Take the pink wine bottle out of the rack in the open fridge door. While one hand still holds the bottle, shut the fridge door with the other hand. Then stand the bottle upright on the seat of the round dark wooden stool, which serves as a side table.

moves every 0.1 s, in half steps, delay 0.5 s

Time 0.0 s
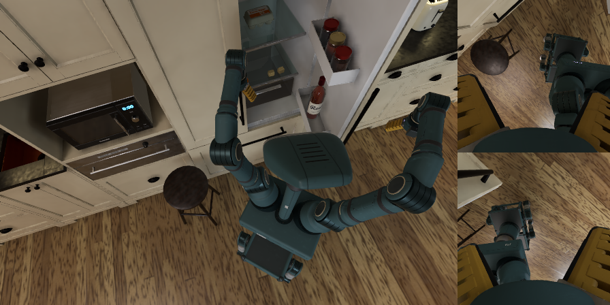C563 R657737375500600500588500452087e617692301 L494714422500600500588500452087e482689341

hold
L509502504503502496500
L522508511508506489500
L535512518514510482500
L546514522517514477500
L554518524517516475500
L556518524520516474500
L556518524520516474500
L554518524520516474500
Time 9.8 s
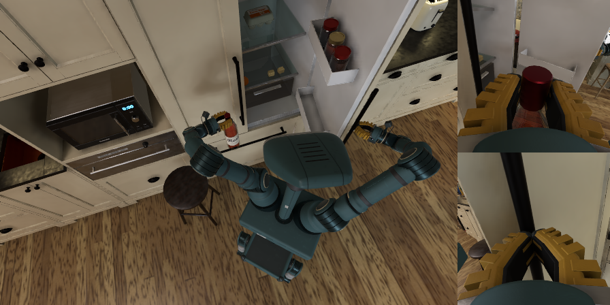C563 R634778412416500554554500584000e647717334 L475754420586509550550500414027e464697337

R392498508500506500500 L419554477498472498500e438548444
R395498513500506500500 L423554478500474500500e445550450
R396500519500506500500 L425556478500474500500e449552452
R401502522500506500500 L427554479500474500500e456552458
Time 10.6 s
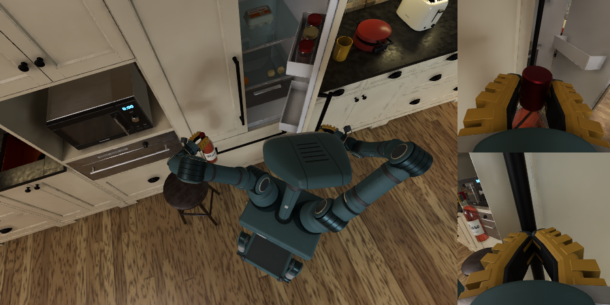C563 R588777412421500561561500579000e636708335 L439778409561509578579501438027e449707334

R444498523500504500500e407474544 L457530489500486500500e479530481
R434500531500504500500e398480546 L450538485500482500500e476538479
R429500536500506500500e401488543 L444542484500480500500e474544476
R419500546500506500500e410498540 L438548483500478500500e474550476
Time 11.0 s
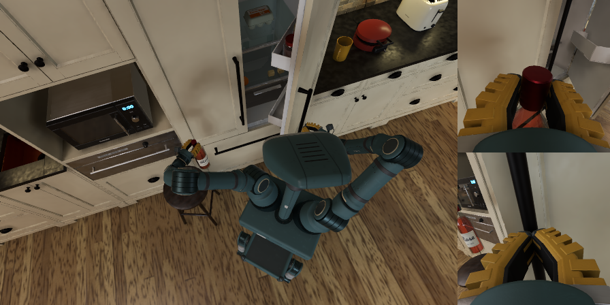C563 R572778416423500564564500577000e631708342 L427788406549509586587500450027e441717327

R408500556500506500500e412506541 L427556479500474500500e474562470
R407500562500506500500e420512538 L423560478500474500500e477574454
R413498565500506500500e425516535 L425558478498474498500
R420498569500506500500e412518531 L429556479500474498500
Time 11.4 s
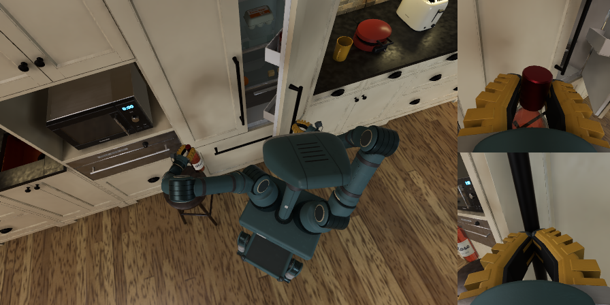C563 R560778422425500566566500575000e614704351 L417796403539509592592500461027e436724322

R426500572500506500500e395520525 L431554479500474500500e486572468
R429500575500506500500e395526521 L436548483500478500500e493572464
R435500574500506500500e420532522 L444538482500482498500e494556478
R451500567500506500500 L463522490500486498500
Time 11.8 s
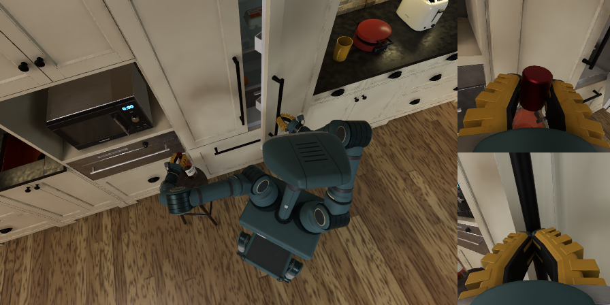C563 R541778435428500570570500572000e595705360 L401810399521509597598501479027e430738314

R464500562500506502500 L479512494500490500500
R474498548500504502500 L492500498
R477500540498504500500 L498496498
R482500535
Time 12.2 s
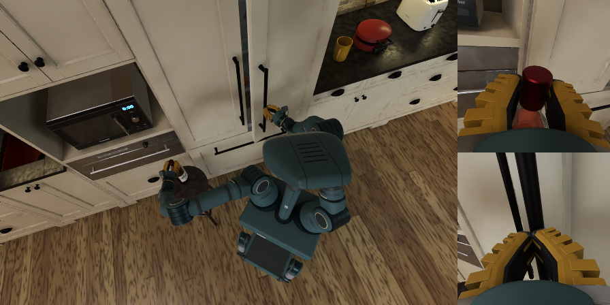C563 R525778450431500573573499569000e574709366 L386822395504509600600500496027e427754308

R488500530500502500500
R496500518 L500494500
hold
hold
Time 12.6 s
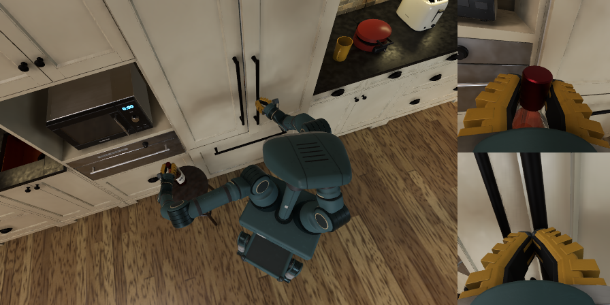C563 R516777463434500575575500566000e566716370 L382826394498509600600500502027e426760307

hold
hold
hold
L502492498
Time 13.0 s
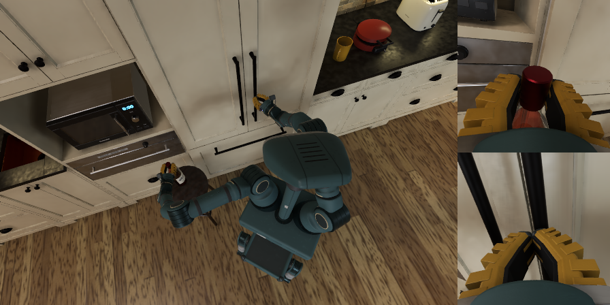C563 R514778468435500576576500565000e564719373 L382826394498509600600500502027e426760307

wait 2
R502500498 L502496500
hold
R508498493 L502500500
R521498476 L502520498
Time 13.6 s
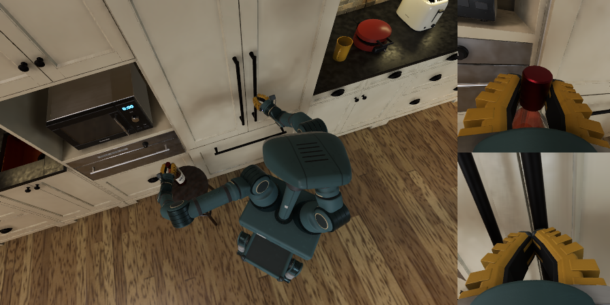C563 R514778468435500576576500565000e564719373 L382825394498509600600500502027e426760307

R538498457500500500540e511472478 L502544498
R556498436500500500540e519464469 L500558498
R567500422500500500540 L500562498
R572500421500500502540 L502550498e492540509
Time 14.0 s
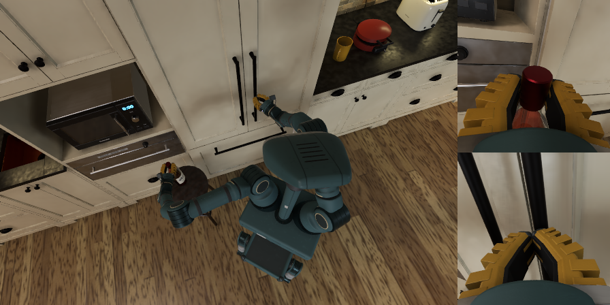C563 R514778468435500576576500565000e564719373 L382825394498509600600500502027e426760307

R569498423500500502540 L502538498e494530507
R559500435500500500540e524472474 L502526500e497524505
R543500450502500500537e501482478 L502518498e497516504
R522502474e492494488 L502508498e500508502
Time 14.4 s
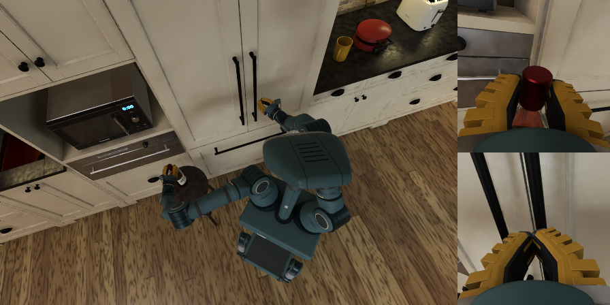C563 R522777459435500576576500565000e567713368 L382835394498508600600500502027e425768307

Re495498497 Le500504500
R500500502
hold
hold
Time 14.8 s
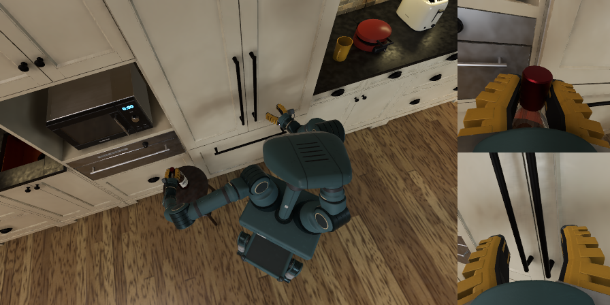C563 R536777443435500576576500565066e574705361 L382845394498509600600500502027e423776308

hold
R498500502
hold
hold
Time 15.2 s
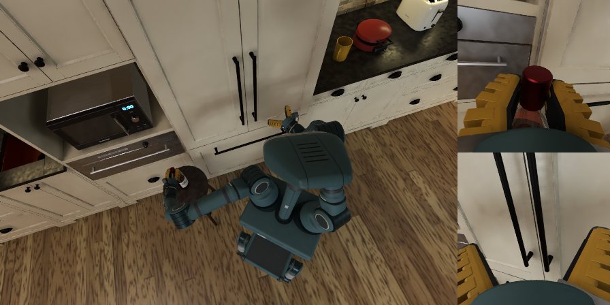C563 R539778439435500576576500565087e573705360 L382845394498508600600500502027e423777309

L500504498500500500540
L500506498498500500540
L500504498498500500540
L501504496500500500540
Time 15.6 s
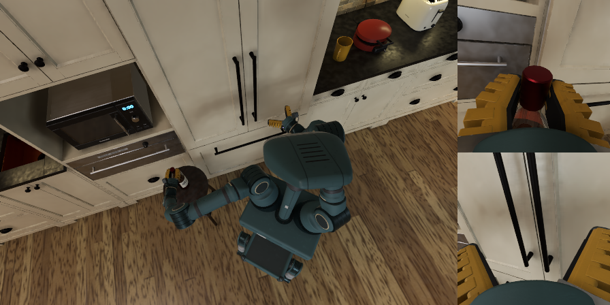C563 R539778439435500576576500565087e573705360 L382845394498508600600500502027e423777309

L500502498500500500540
L500502500500500500527
L502498498
L501490486
L500478471
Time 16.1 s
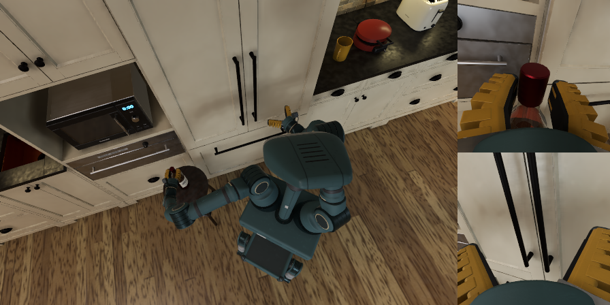C563 R539778439435500576576500565087e573705360 L382845394498509600600500502048e423777309

L502460451
L502446433e523440468
L502438423e527432469
L502442425500500500500e529440471
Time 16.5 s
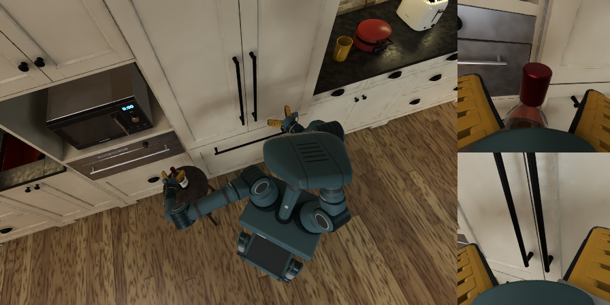C563 R539778440435500576576500565087e573705360 L382845393498508600600500502087e423777308

L501450437
L502462453
L501478476
hold
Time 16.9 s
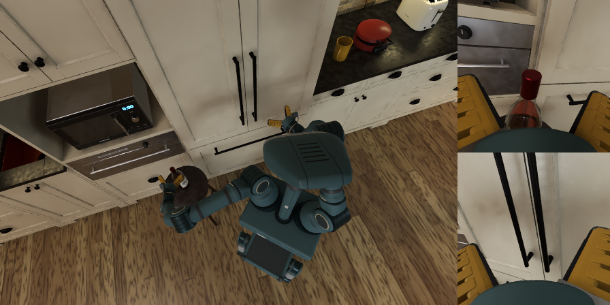C563 R539777439435500576576500565087e573705360 L382836381498509600600500502087e427768303

L498500500
hold
hold
hold
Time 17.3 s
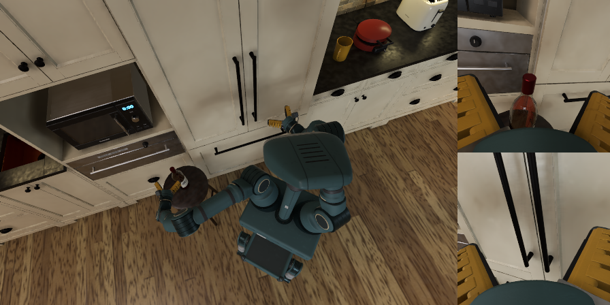C563 R539778439435500576576500565087e573705360 L383826369498509600600500502087e432757298

L500502502
hold
L498502500
hold
hold
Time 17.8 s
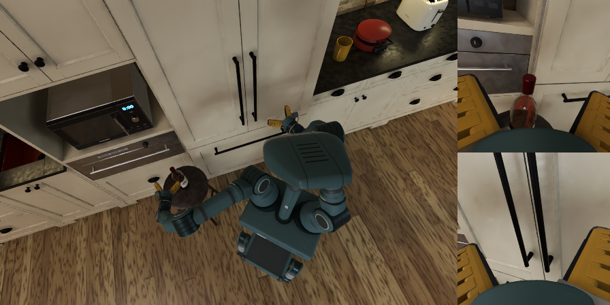C563 R539778439435500576576500565087e573705360 L383825368498509600600500502087e433757297

hold
hold
hold
hold
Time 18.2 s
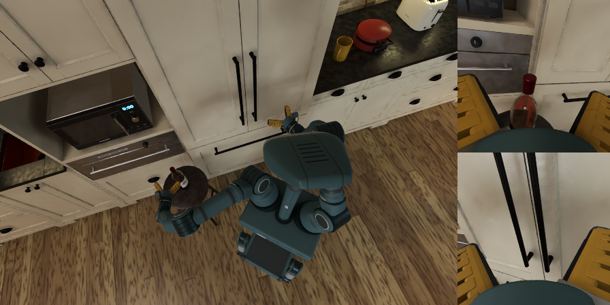C563 R539778439435500576576500565087e573705360 L382826369498509600600500502087e433757297

hold
hold
hold
hold
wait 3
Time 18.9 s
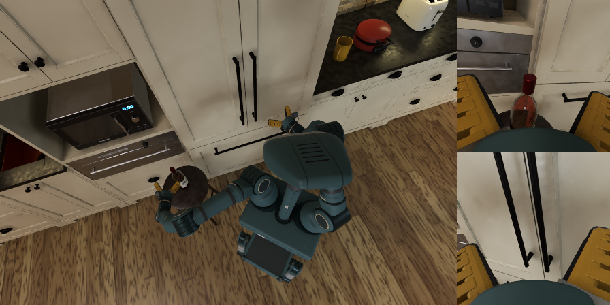C563 R539778439435500576576500565087e573705360 L382826369498509600600500502087e433757297

hold
hold
hold
hold
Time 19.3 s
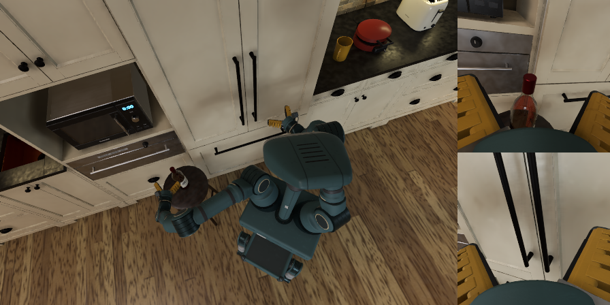C563 R539778439435500576576500565087e573705360 L382826369498509600600500502087e433757297

hold
hold
hold
hold
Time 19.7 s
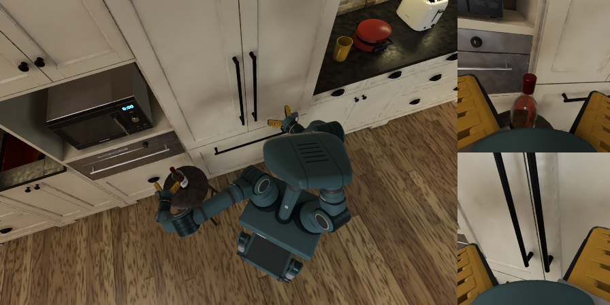C563 R539778439435500576576500565087e573705360 L382826369498509600600500502087e433757297

done
